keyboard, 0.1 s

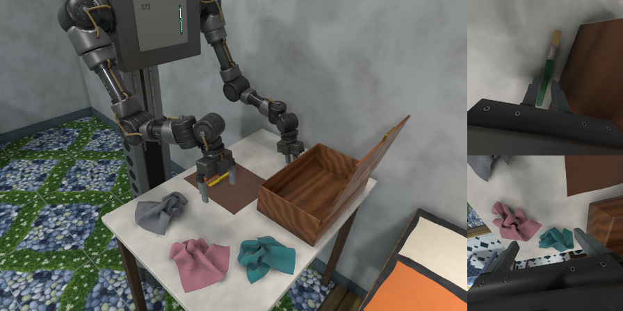R -21 628 716, 15 98 -15, 69 0 73, 110. L 296 796 1075, 23 95 -21, 71 -31 -63, 25. Base. Camera 822, 2 57 82, 100 -4 0

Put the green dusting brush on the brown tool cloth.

L> f2
